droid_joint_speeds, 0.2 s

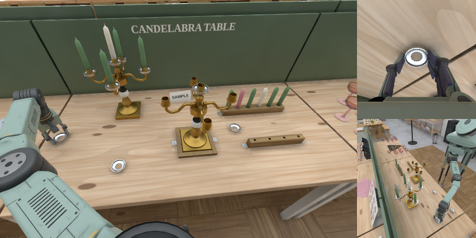R joints -44 87 91 37 96 77 157, 902 324 754, 17 10 -98, -48 88 0, 56. Torso joints 620. Base. Camera 232 -30 1353, 67 -26 -70, -36 -93 0

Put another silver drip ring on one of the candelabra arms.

[-0.05, 0.07, -0.01, 0.13, -0.01, 0.07, -0.07, 0.56, 0.000, 0.000, 0.000, 0.00]
